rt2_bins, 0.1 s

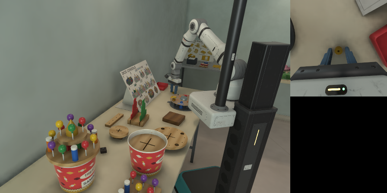R 594 115 18, 0 0 -100, 94 34 0, 38. Base. Camera -899 778 642, 89 -25 -39, -25 -97 4

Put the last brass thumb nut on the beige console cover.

0 128 128 128 128 128 128 255 128 128 128
